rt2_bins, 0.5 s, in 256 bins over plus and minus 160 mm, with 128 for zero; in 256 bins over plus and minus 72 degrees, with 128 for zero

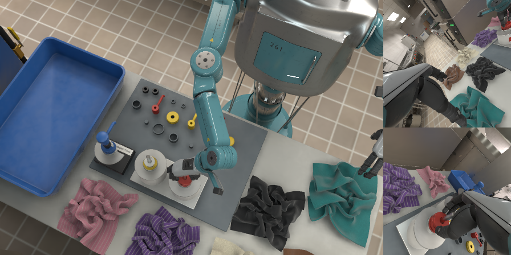R 619 -144 1065, -1 1 -100, 34 -94 -1, 36, tips 17 21 124, 24 72 125, 7 72 125. L 380 319 1244, 0 0 -100, -100 0 0, 96, tips 15 12 123, 21 -106 124, 4 -106 125. Base. Camera 869 -6 2198, -34 -16 -93, -43 90 0

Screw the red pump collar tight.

0 128 128 131 128 127 131 153 126 130 128 128 128 128 127 128 128 128 128 128 128 128 128 0 128 128 128 128 128 128 128 128 128 128 128 128
